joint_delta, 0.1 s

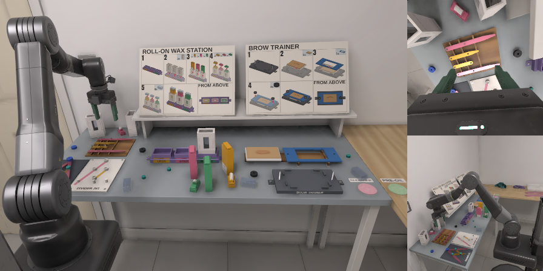R joints -13 46 64 0 70 25, 654 72 1005, -1 -1 -100, -20 -98 1, 82. Torso joints 485. Base. Camera -442 -462 1504, 87 8 -48, 7 -100 -5

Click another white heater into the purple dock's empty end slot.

R470550407503538439500
